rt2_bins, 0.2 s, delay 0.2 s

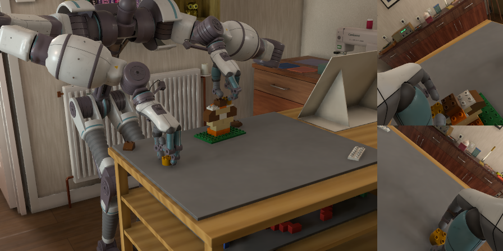R 741 -216 34, 1 0 -100, 100 7 1, 22, tips 21 28 153, 22 88 155, 9 54 92. L 647 95 135, 0 0 -100, -100 -2 0, 17, tips 23 -32 132, 26 -85 135, 9 -55 79. Base. Camera 1788 -887 546, -77 55 -32, 59 81 -2

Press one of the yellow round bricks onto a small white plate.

0 128 128 128 128 128 128 207 128 128 128 128 128 128 128 128 128 128 128 129 128 128 128 206 129 129 129 128 128 128 128 127 132 128 128 128
